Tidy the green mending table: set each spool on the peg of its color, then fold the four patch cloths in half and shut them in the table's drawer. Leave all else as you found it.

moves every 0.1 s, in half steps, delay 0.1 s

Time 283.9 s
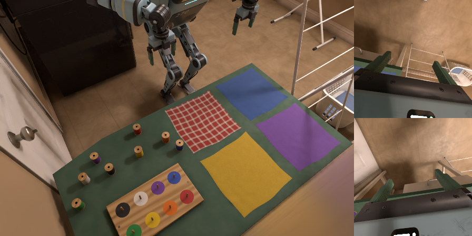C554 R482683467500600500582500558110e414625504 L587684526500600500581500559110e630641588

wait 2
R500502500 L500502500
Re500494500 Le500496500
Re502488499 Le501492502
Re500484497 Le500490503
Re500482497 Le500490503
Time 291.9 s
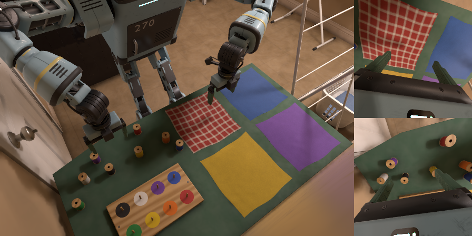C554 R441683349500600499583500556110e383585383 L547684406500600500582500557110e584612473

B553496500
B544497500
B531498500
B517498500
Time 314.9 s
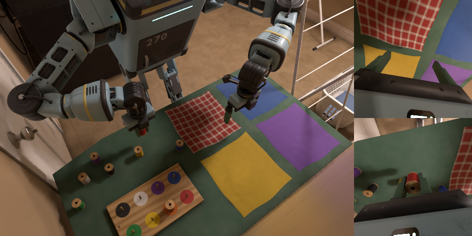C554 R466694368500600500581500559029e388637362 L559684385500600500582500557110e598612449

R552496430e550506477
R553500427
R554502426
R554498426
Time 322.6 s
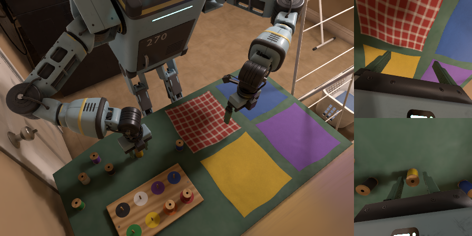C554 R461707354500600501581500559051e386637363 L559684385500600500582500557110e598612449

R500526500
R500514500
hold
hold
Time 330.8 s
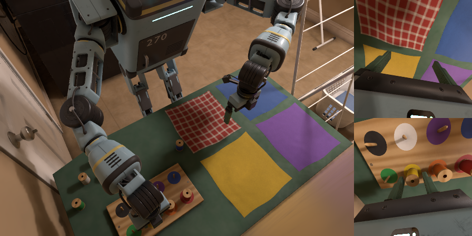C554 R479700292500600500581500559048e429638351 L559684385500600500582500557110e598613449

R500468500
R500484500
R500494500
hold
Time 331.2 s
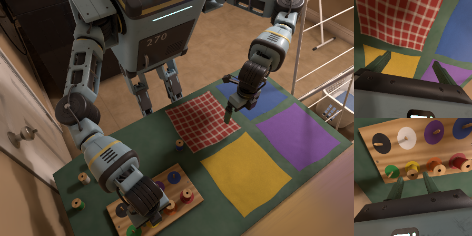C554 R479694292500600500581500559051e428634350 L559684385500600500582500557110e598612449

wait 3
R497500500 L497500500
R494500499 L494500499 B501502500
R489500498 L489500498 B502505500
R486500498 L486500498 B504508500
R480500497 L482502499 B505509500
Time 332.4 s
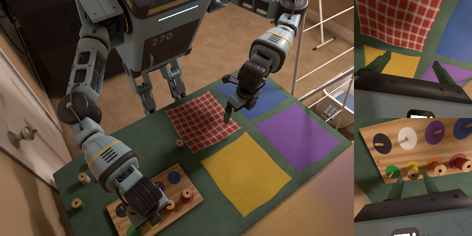C554 R478694292500600500581500559051e429634351 L559684385500600500582500557110e601613447

R474502495 L471502495 B507513500
R472500496 L472500496 B506512500
R473500498 L475498497 B506511500
R478500497 L478500497 B505510500
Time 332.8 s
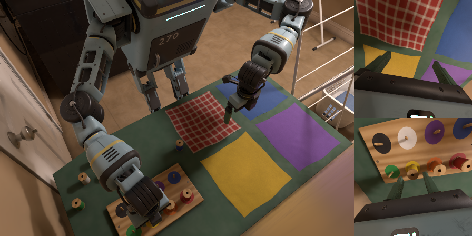C554 R479694292500600500581500559051e431634352 L559684385500600500582500557110e605613445

R482500496 L483500498 B504508500
R489500498 L489500498 B503506501
R492500499 L492500499
hold
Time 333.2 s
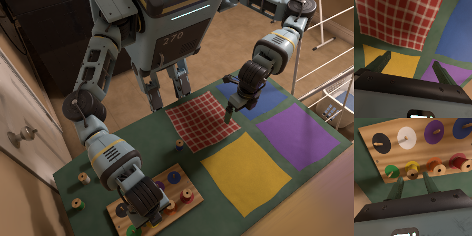C554 R479694292500600500581500559051e432634353 L560684385500600500582500557110e607614444

hold
hold
hold
hold
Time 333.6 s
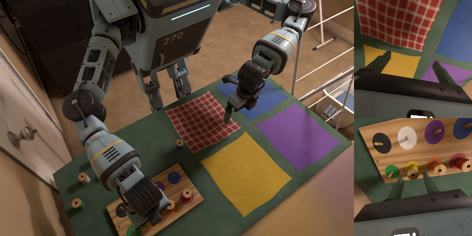C554 R479694292500600500581500559051e432634353 L559684385500600500582500557110e607614443

R491498502500508500500 L500500500
R481494505500516500500
R469490509500524500500
R461490512500530500500
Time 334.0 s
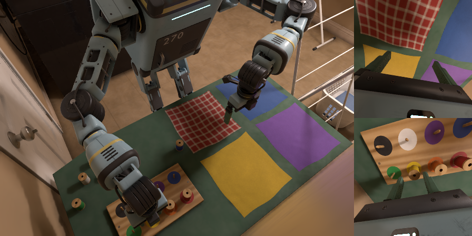C554 R477694292500600500584500554051e430634353 L559684385500600500582500557110e607614443

R456492511500534500500
R454494509500534500500
R453498511500534500500
R450502510502534499500
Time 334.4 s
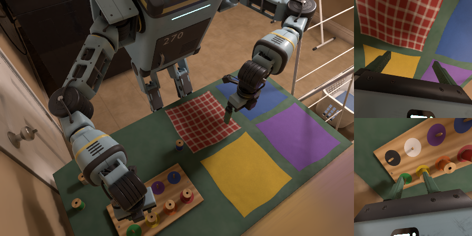C554 R468692295500600500595500532051e421633356 L559684385500600500582500557110e607614443

R450504510502534499500
R448504511500536500503
R450502510500536500500
R450502510500534500500
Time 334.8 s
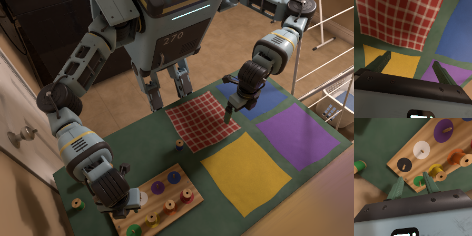C554 R457692297500600500600500506054e411633359 L559684385500600500582500557110e607614443

R448504511500534500500
R450502510502534499500
R449502509502534499500
R449502509500534500500
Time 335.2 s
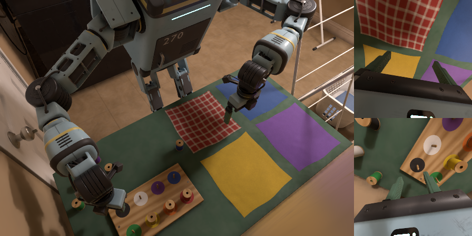C554 R446693299500600500598500480054e403631363 L559684385500600500582500557110e607614443

R448504511500534500500
R448504511500534500500
R450504510500534500500
R450502510500534500500
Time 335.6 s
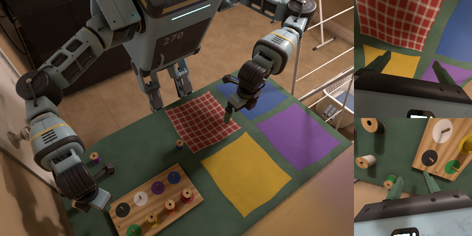C554 R435693301500600500590500456054e396628367 L559684385500600500582500557110e607614443

R449502509500534500500
R452502509502534499500
R459502509500528500500
R472502506500520500500
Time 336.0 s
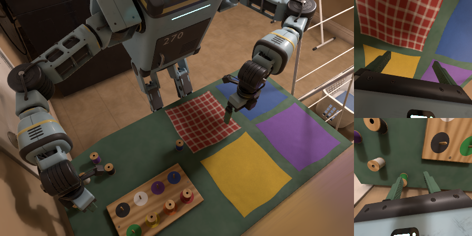C554 R424694303500600500575500434054e390625371 L559684385500600500582500557110e607614443

R485502504
hold
hold
R500500500
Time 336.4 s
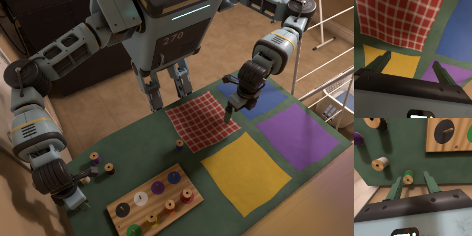C554 R420694304500600500569500428054e388624373 L559684385500600500582500557110e607614443

R500500500500502500500
R492506499500504500500
R483514500500506500500
R471522502500508500500
R466526501500510500500
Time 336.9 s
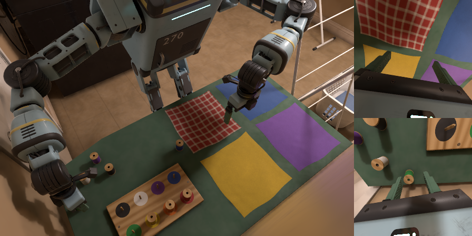C554 R418696304500600500567500426054e388624373 L559684385500600500582500557110e607614443

R476536501
R491542502500502500497
R500546500
R500542500
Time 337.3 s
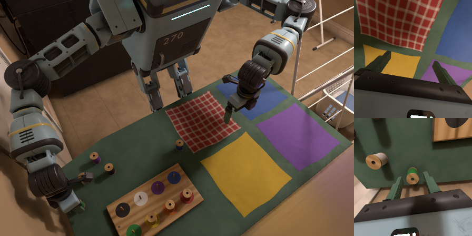C554 R414703305500600500564500423051e388625374 L559684385500600500582500557110e607614443

R501534502e508508494
R500524500
R500512500
hold
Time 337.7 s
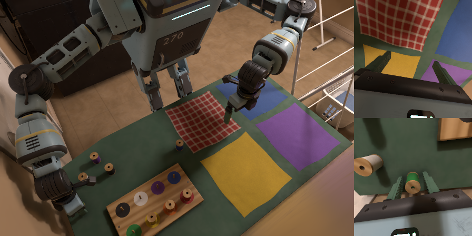C554 R414710304500600500564500423051e390628372 L559684385500600500582500557110e607614443

hold
R500504500500500500497
hold
R502504499500500500497
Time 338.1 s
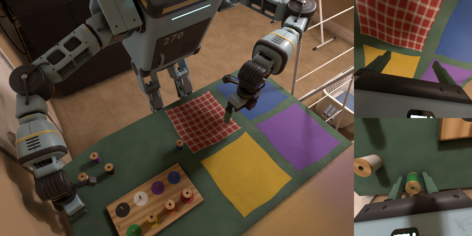C554 R413711305500600500564500423048e390628372 L559684385500600500582500557110e607614443

hold
R502504499500500500497
hold
R500504500499500498497
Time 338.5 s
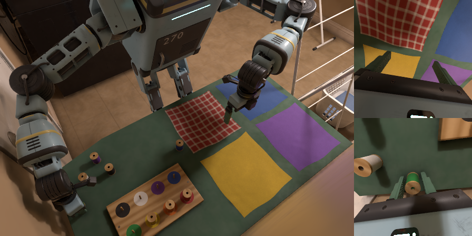C554 R414711305500600500564500423041e390628372 L559684385500600500582500557110e607614443

hold
R500504500500500500497
hold
R502504499500500500497
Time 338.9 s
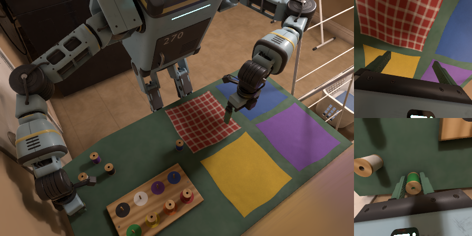C554 R413711305500600500564500423035e390628373 L559684385500600500582500557110e607614443

hold
R502504499500500500497
hold
R502504499500500500497
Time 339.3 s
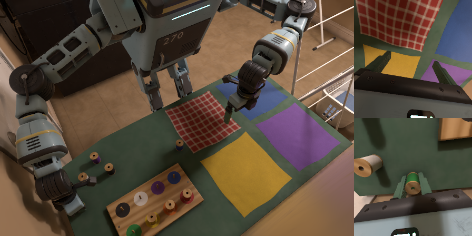C554 R414711305500600500564500423029e390628372 L559684385500600500582500557110e607614443

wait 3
R500490500
R503474500
R503452500
R510440503500496500500
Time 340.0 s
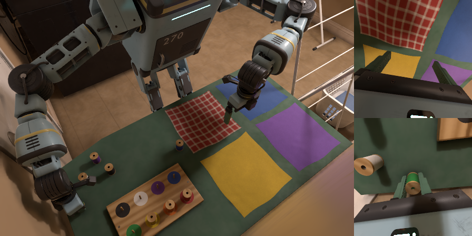C554 R414708305500600500564500423029e389627373 L559684385500600500582500557110e607614443

R528434504500486500500
R546440505500476500500
R547456499500470500500
R540478493500468500500
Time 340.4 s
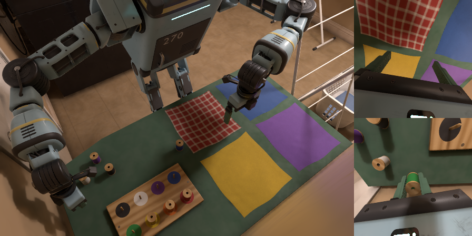C554 R420695305500600500571500430029e388623374 L559684385500600500582500557110e607614443

R534494485500466500500
R531500481500466500500
R530500483500468500500
R531500484500468500500
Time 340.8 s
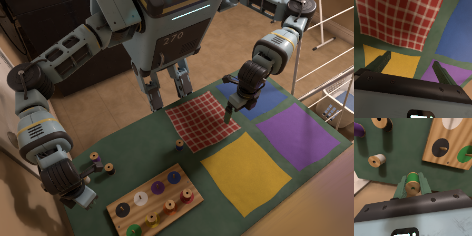C554 R427692303500600500586500449029e392626370 L559684385500600500582500557110e607614443

R531500484500468500500
R531500481500466500500
R530500483500466500500
R531500484500468500500e527504482
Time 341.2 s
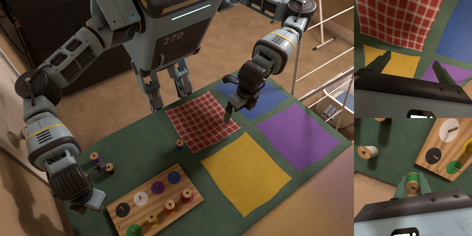C554 R434692299500600500596500472029e397629367 L559684385500600500582500557110e607614443

R530500483498468501500
R531498481498466501500
R531500484500466500500
R531500484500468500500
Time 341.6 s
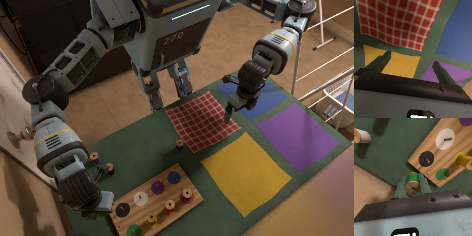C554 R440692296500600500600500497029e403630363 L559684385500600500582500557110e607614443

R530500483500468500500
R530500483500468500500
R530500483498468501500
R531498484498468501500
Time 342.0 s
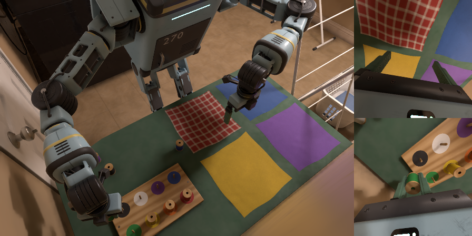C554 R447692292500600500598500521029e410632360 L559684385500600500582500557110e607614443

R531500484500466500500
R530500483500466500500
R530500483500468500500
R530500483500470500500
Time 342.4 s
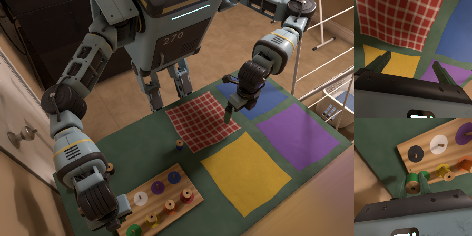C554 R453692288500600500589500545029e418633357 L559684385500600500582500557110e607614443

R534508482498480501500
R535516483498490501500
R530516487
R522512489
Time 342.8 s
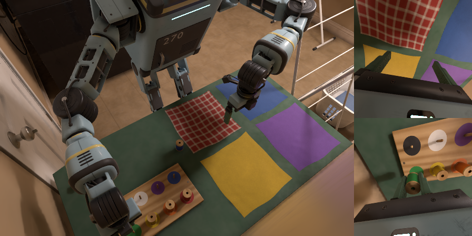C554 R460694285500600500581500558029e427634354 L559684385500600500582500557110e607614443

R511506494
hold
R500500500
hold
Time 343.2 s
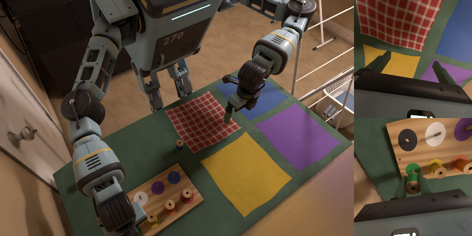C554 R463695284500600500581500558029e431634353 L559684385500600500582500557110e607614443

hold
R501504502
R501508502
R498508501
R500508500
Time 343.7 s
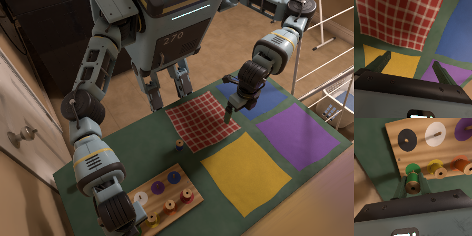C554 R464696284500600500581500558029e431634353 L559684385500600500582500557110e607614443

R500510500
R500512500
R500514500
R500516500
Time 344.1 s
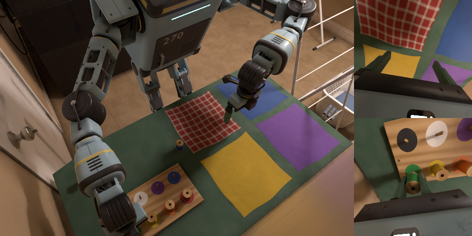C554 R463698284500600500581500558029e431635354 L559684385500600500582500557110e607614443

R500512500
hold
hold
hold
R500510500
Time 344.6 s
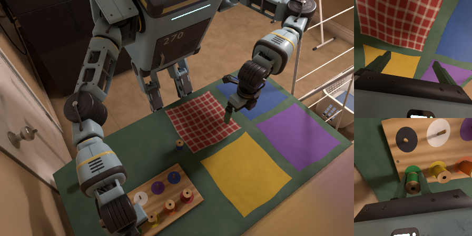C554 R463701284500600500581500558029e432636354 L559684385500600500582500557110e607614443

R500518500
R500522500
R500518500
R500516500
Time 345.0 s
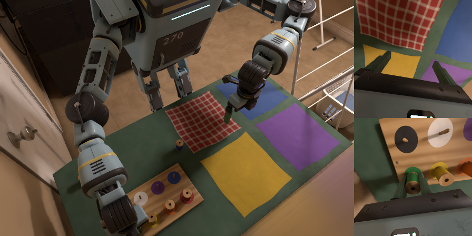C554 R463704284500600500581500558029e433638354 L559684385500600500582500557110e607614443

R500512500
R500508500
hold
hold
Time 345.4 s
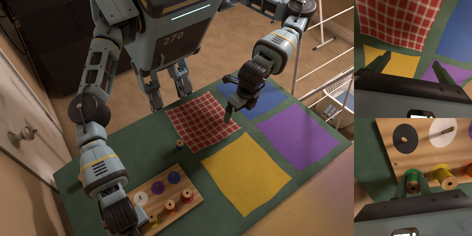C554 R463707284500600500581500558029e434639354 L559684385500600500582500557110e607614443

hold
R500500500500500500519
hold
hold
hold
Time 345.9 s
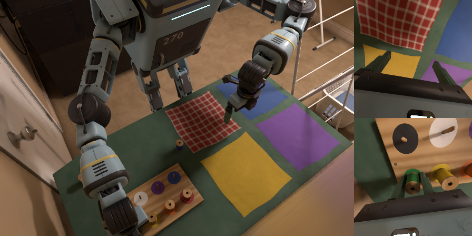C554 R463707284500600500581500558044e434639354 L559684385500600500582500557110e607614443

hold
hold
R500488500
R500474500
R500456500e485476496
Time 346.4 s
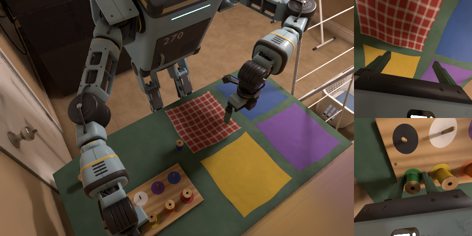C554 R463706284500600500581500558048e434638354 L559684385500600500582500557110e607614443

R500448500500500500503e484472495
R500454500
R498470501
R500482500
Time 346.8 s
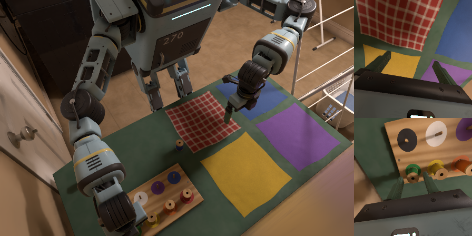C554 R463696284500600499581500558051e430634353 L559684385500600500582500557110e607614443

hold
hold
hold
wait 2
R492496516
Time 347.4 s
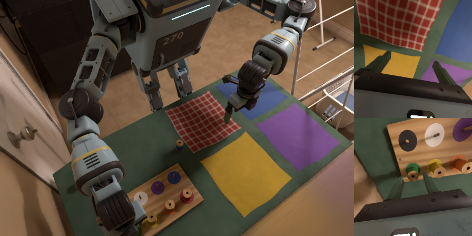C554 R463694284500600500581500558051e430633353 L559684385500600500582500557110e607614443

R481490535
R468490557
R462492572502500499503
R458498580
